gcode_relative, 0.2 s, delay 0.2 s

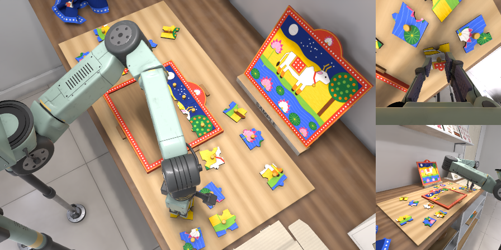R 511 -291 869, 0 0 -100, -74 -68 0, 31. Base. Camera 406 -505 1764, 24 41 -88, 87 -50 0

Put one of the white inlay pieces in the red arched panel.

G91 G1 X0.2 Y0.1 Z-0.6 A0.0 B0.0 C0.0 S24.1
